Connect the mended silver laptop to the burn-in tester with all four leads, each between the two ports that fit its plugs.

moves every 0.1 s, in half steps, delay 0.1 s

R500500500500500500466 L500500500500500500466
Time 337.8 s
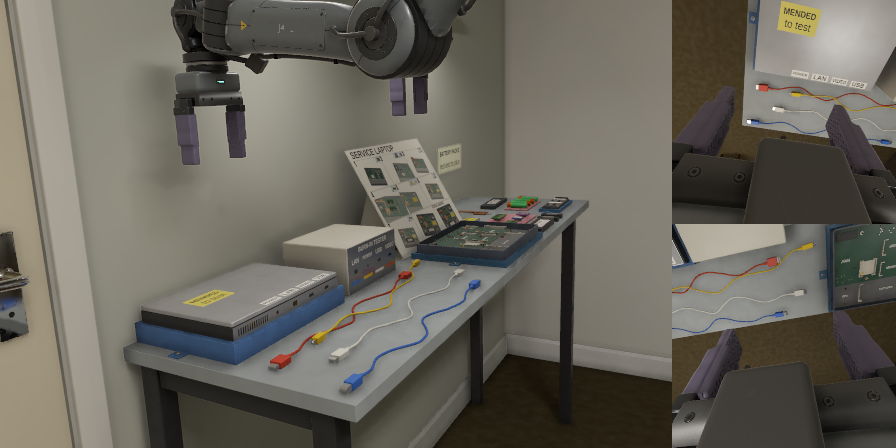C510 R542508571500600500553500585094e610410577 L455520487500600500553500585094e522482429

R505508497 L507504496
R511520491 L516512488
R521536484 L535528476
R528550477 L548538464
R534558474 L559546458
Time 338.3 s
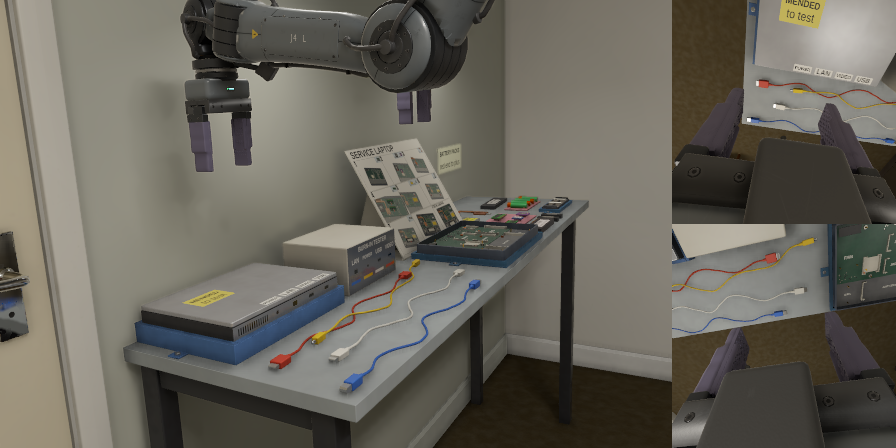C510 R547515568500600500553500585064e612414578 L462525482500600500553500585063e529489424

R535562472 L564550455
R535562472e511526503 L566550454
R535562473e505524502 L566550454
R534560474 L564550455
R533562473 L564550455
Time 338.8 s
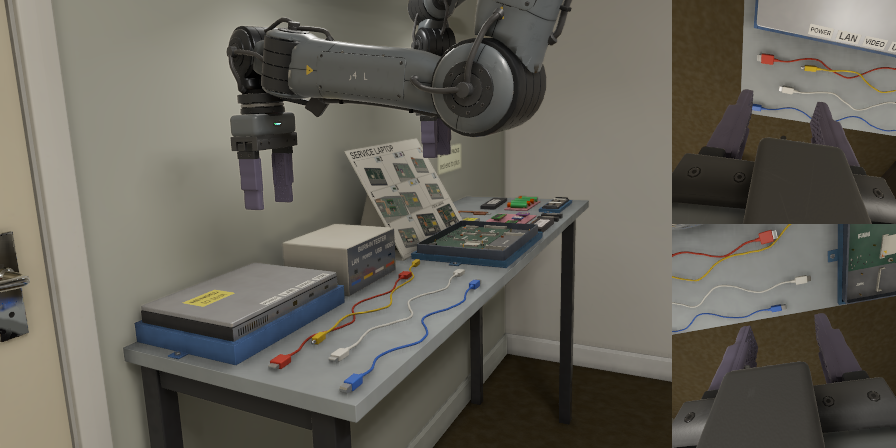C510 R556533560500600500553500585060e614422578 L480539470500600500553500585060e547500410

R536562471 L567552451
R535560473e515546498 L566552454
R534560474 L564550455
R535562472 L564550455
R535562472 L564550455
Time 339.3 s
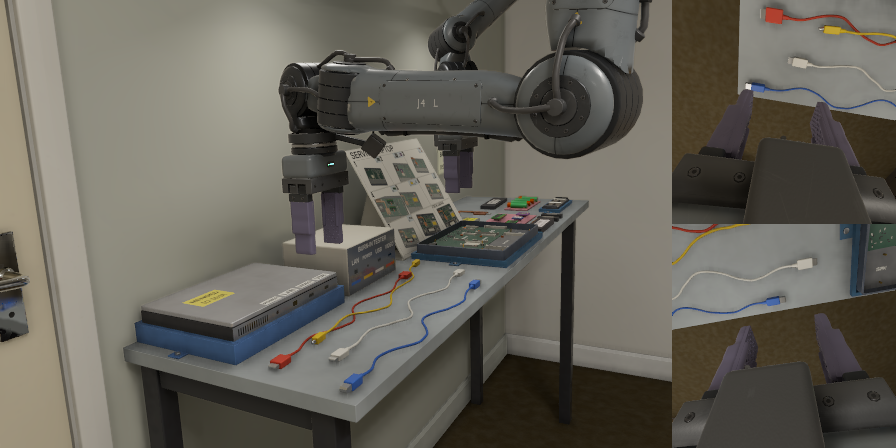C510 R566550552500600500553500585060e617433578 L499553456500600500553500585060e564504394

R534560474 L561546457
R527550478 L549538465
R521536484 L533526477
R511520491 L518514488
hold
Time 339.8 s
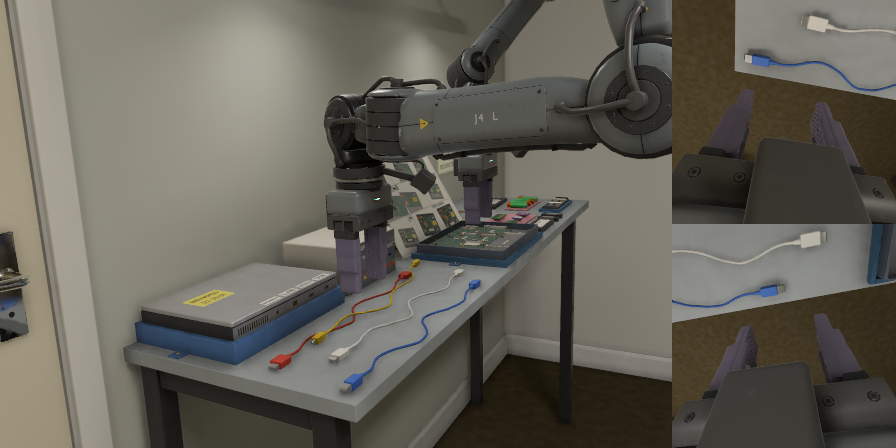C510 R573562547500600500553500585060e618440576 L511562448500600500553500585060e573503383

hold
R499500503
hold
B501499500
B508495500
B520488499
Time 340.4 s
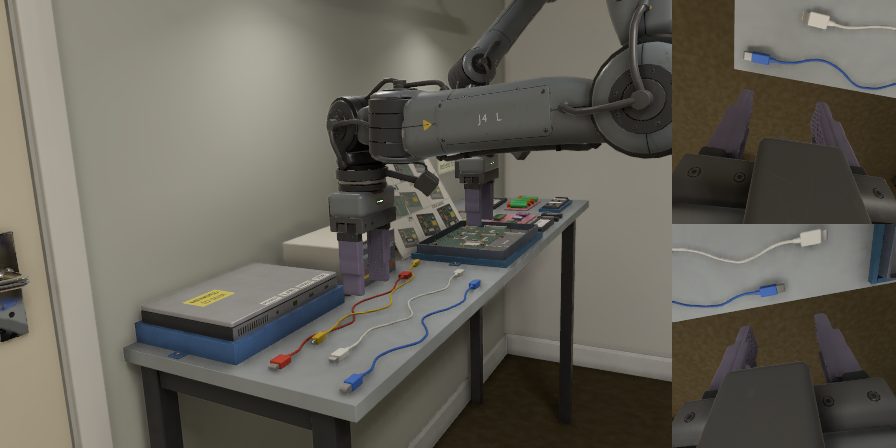C510 R572563548500600500553500585060e617440578 L511562449500600500553500585060e573503385

B533481499
B543475499
B547472499
B546472499
B541475499
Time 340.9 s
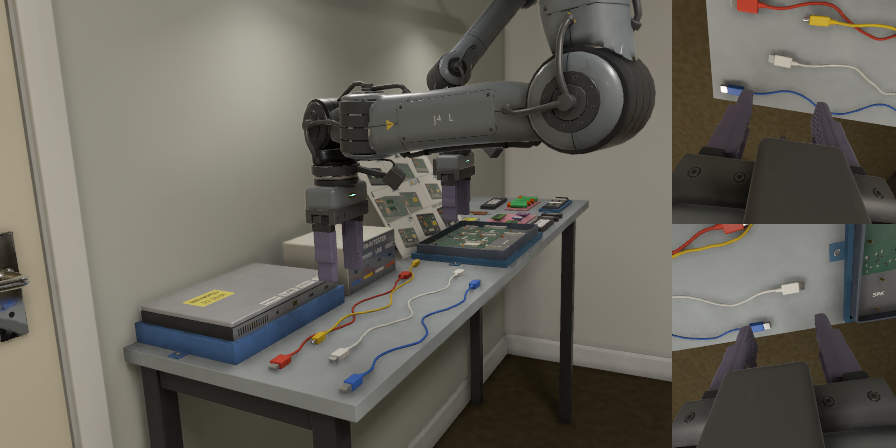C510 R562562570500600500554500584060e606440601 L499562471500600500553500585060e561503408

B534480499
B522487500
hold
hold
R503502494
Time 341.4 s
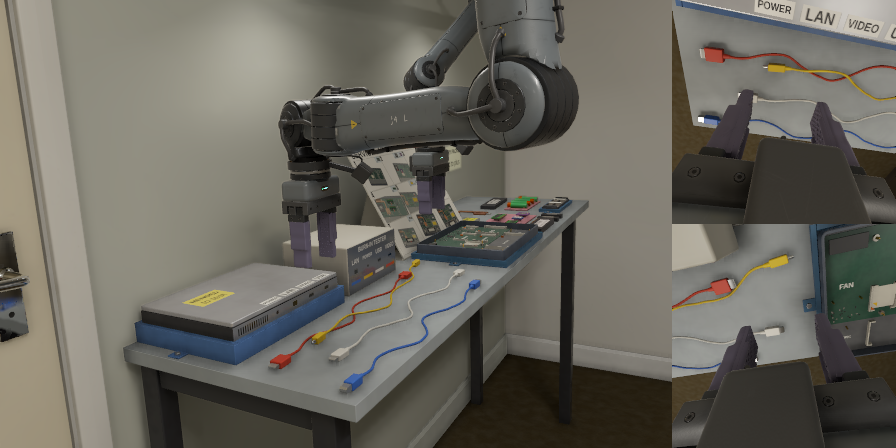C510 R555562583500600500554500584060e600440612 L493562485500600500554500584060e555503419

hold
hold
hold
hold
hold
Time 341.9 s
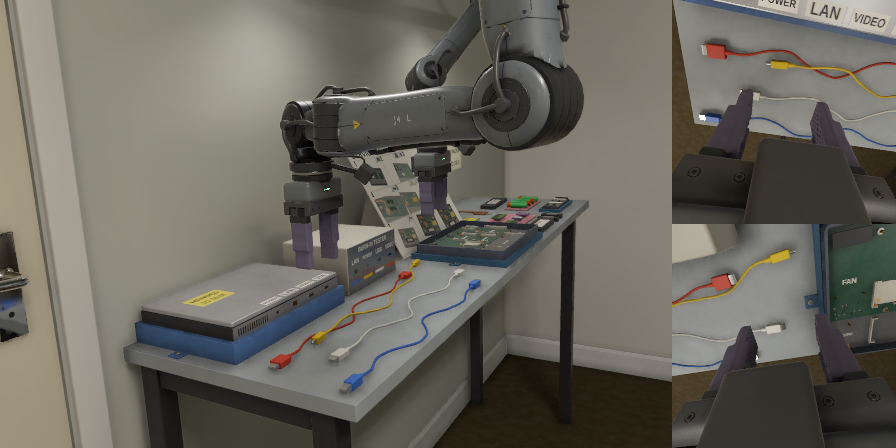C510 R555562582500600500554500584060e600440611 L493562484500600500554500584060e555503419

R493504504500512500469 L498508501500488500469
R488510507500524500500 L497516499500472500500
R484512509500536500500 L496518497500458500500
R483514510500544500500 L499520498500448500500
R484516509500548500500 L500520500500444500500
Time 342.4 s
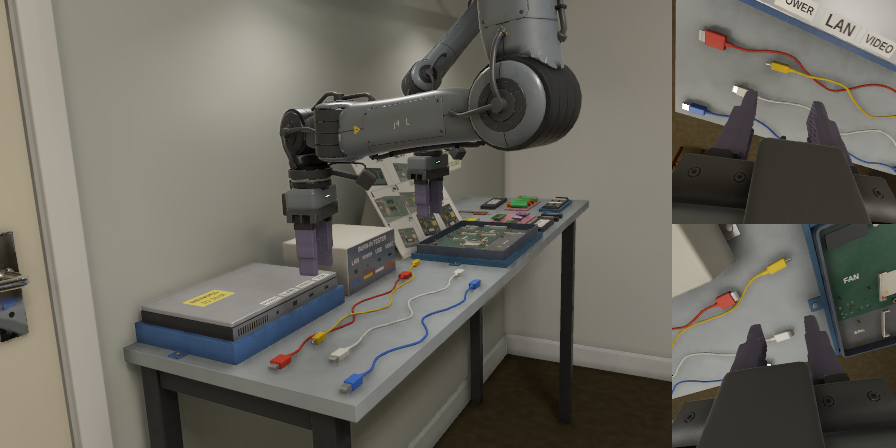C510 R552565584500600500574500568029e599443610 L493566484500600500526500597037e554503418

R486518508500550500500 L497518499500444500500
R486518508500550500500 L497520499500444500500
R486518508500548500500e506530490 L500520500500446500500
R490518506500542500500e515534489 L500516500500450500500
R492518502501536502500e528548484 L500514500500456500500
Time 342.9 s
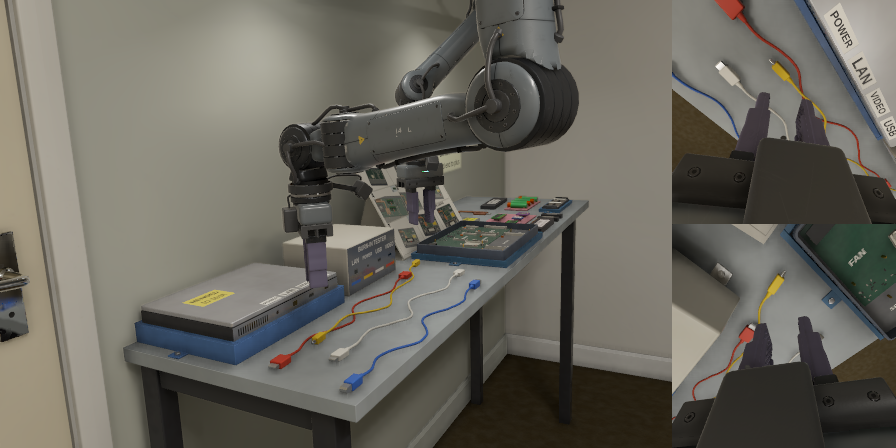C510 R549570586500600500596500527029e600451608 L492571484501600500473500596029e554503420

R490516503501534502500e545566475 L500514500500460500500
R494516506500536500500e553578464 L500514500500460500500
R494516506500536500500e548580455 L500514500498458501500
R491516505500538500500e542580444 L500516500498458501500
R491518505501542502500e536580437 L500516500501454502500
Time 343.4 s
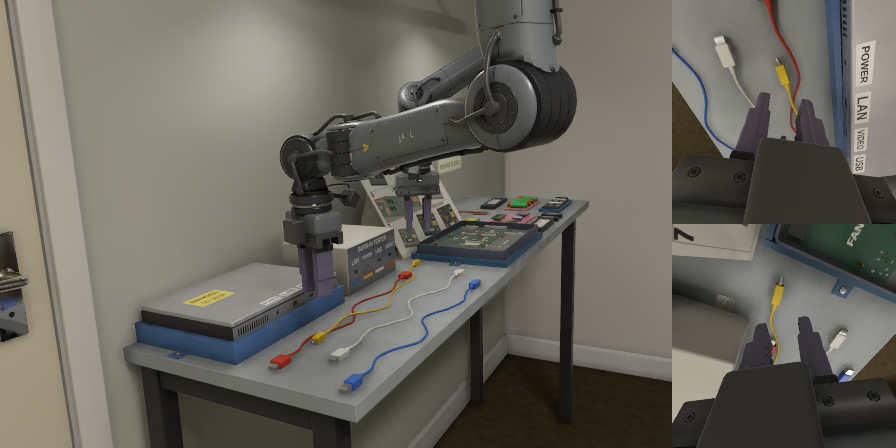C510 R546575587500600499600500493029e612472597 L492576484500600500437501578029e554504422

R494520506501542502500e528574432 L500516500501452502500
R494520506500544500500e517568428 L502518499500450500500
R492522507500540500500e508554436 L498518501500456500500
R494522506503526501500e502532458 L500520500500472500500
R494516506503512501500e497516479 L500516500500488500500
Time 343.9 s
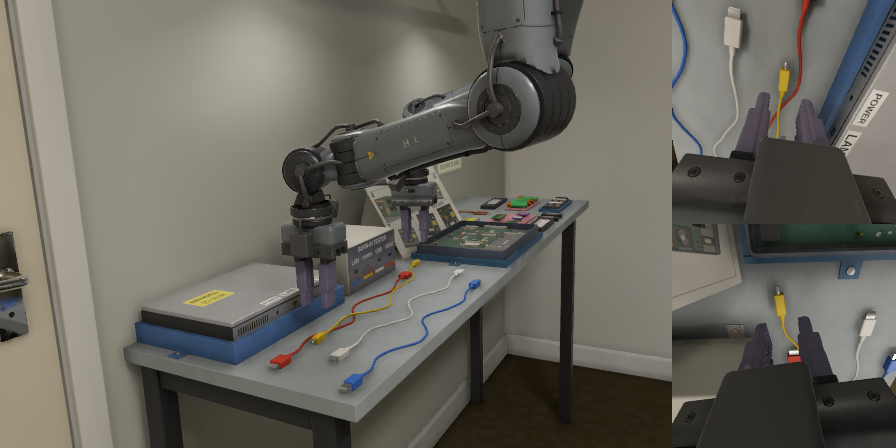C510 R545581589500600500591499458029e616488580 L492581484500600500411500546029e557503428

R495508503 L500508500500496500500
hold
R500498500500500500500
hold
R498500501
R498504501500500500492 L500504500500500500492
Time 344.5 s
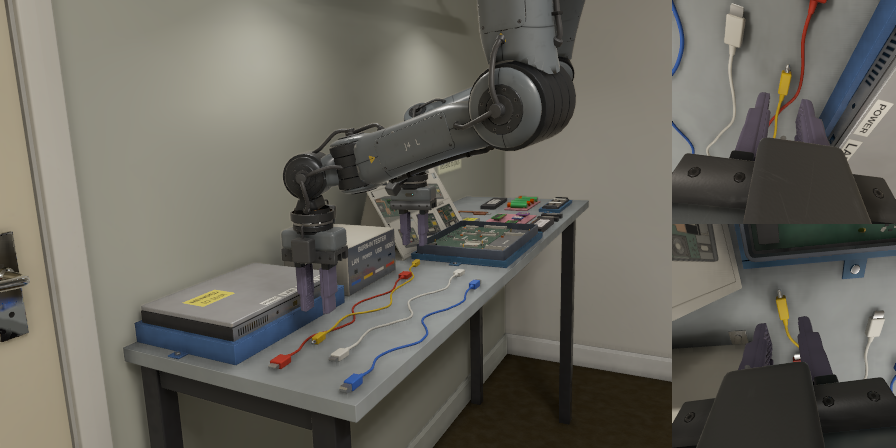C510 R545582589500600500590500456029e616489579 L492582484500600500411500545029e557503428

R500512500500502500500 L500512500
R500522500e500510484 L501520502
R500528500e501516477 L500526500
R501530497e500516475 L500528500
R500530500e498514476 L500526500
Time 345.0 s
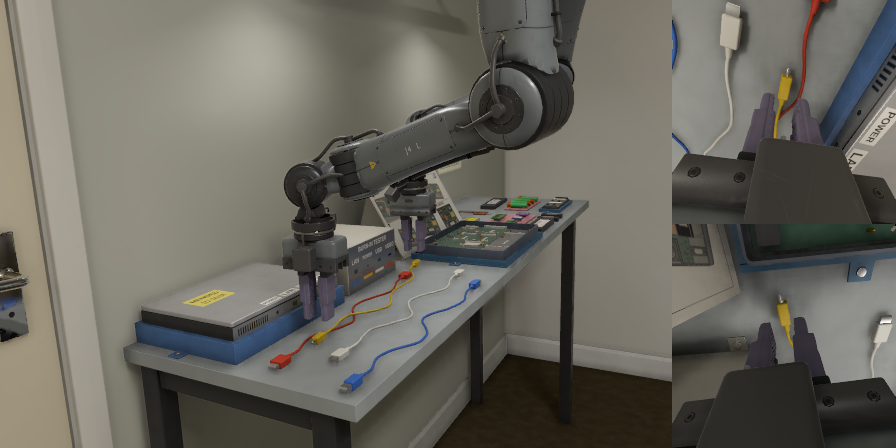C510 R545588589500600500589500455021e615491575 L492588484500600500410500545021e558503432

R500530500e497512479 L500526500
R501528497e497510483 L500526500
R500522500e496506489 L500522500
R498512501
L500502500
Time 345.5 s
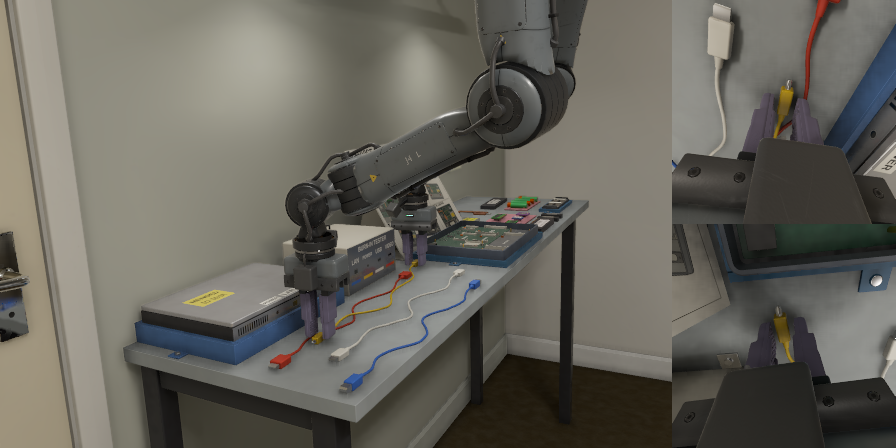C510 R545594589500600500589500455021e614494571 L492593484500600500410500545021e557503434

hold
R503500501500502500479 L500500500500498500479
R503500501
hold
hold
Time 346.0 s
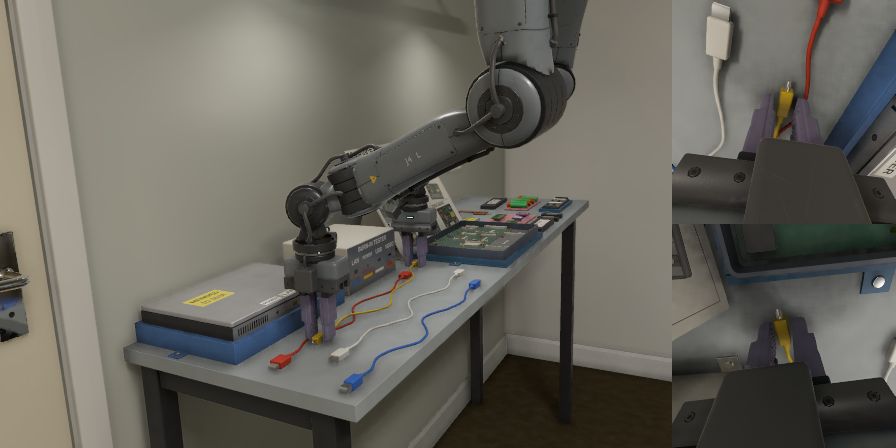C510 R545594589500600500589500454012e614494571 L492593484500600500410500544021e557503435

hold
hold
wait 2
R503486496500498500500e513504490 L500490500
R508470493500496500500e525508484 L500480500500502500500
R516458491500486500500 L502476499500512500500
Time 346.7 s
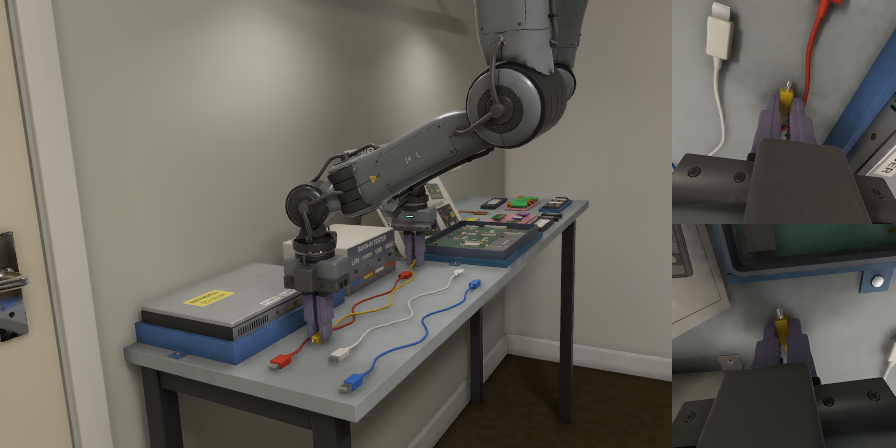C510 R545592588500600500590500455011e616495569 L492592484500600500410500544011e558503433

R516448488500474500500 L502476499500526500500
R513444482500464500500 L501474502500538500500
R507450471499458498500 L498474501500548500500
R494462460499456498500 L497474499500552500500
R483474452500454500500 L499474498500552500500
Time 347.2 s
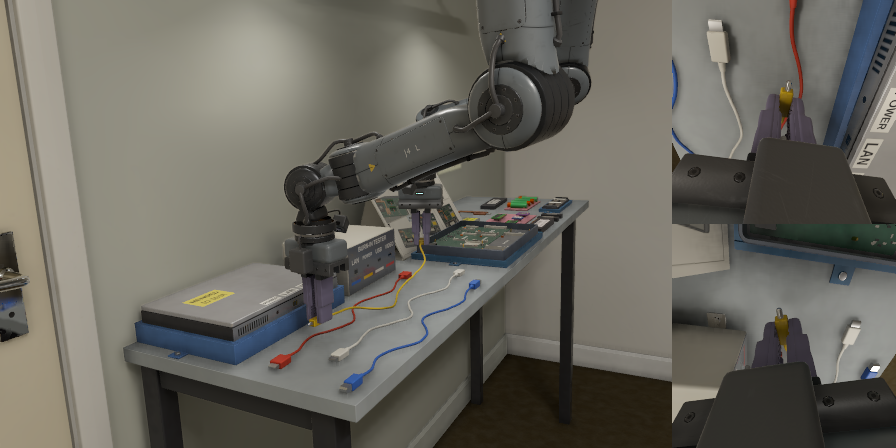C510 R548578581500600500599500489011e621494570 L492584484500600500433500575011e556504426

R475486447500454500500 L498474497500552500500
R471496445499456498500 L497476499499552498500
R468500447500456500500 L495476498500552500500
R469500449500456500500 L489476497500552500500
R471500445498456501500 L488486491499552498500
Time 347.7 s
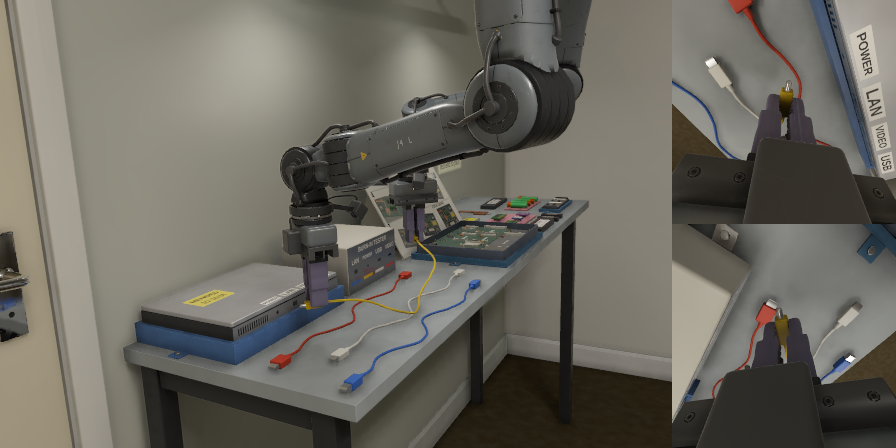C510 R540576567500600500595500532011e615495569 L491577483500600500478500598011e554504420

R468500447498456501500 L482494492500552500500
R469500449500456500500 L483506494502552499500
R471502448500456500500 L485518497502552499500
R469508449500456500500 L489524501500552500500
R467516454500456500500 L492524502500550500500
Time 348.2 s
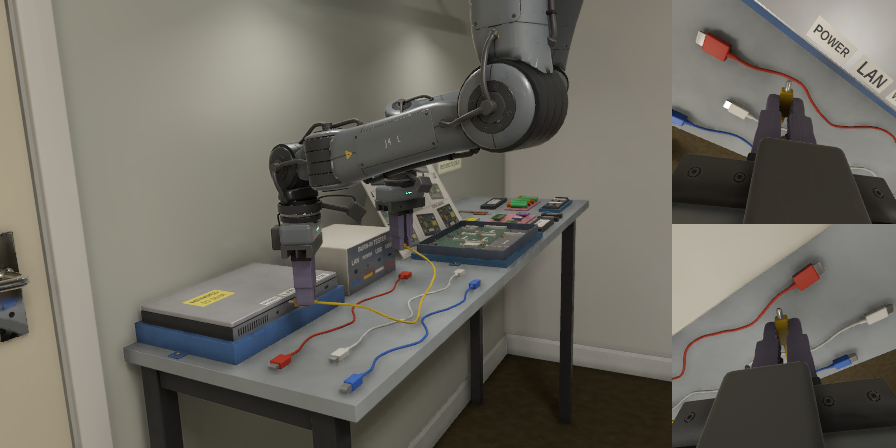C510 R532576553500600500575500566011e605495567 L487579482500600500524500597011e550504421

R471532473500460500500 L489520504500544500500
R476544493500468500500 L486518508500534500500
R477532508500482500500 L484510512500520500500
R477512513498494501500 L484504512
R486504508 L491500508
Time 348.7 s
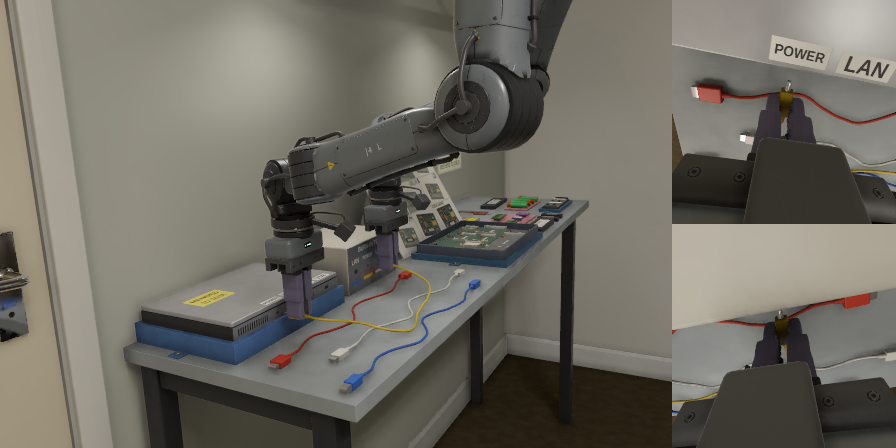C510 R524584550500600500553500585011e596494567 L483584484500600500553500585011e544504423

R495502503500500500500
R500500500
L500500500
L498500501
R496500505 L495500503
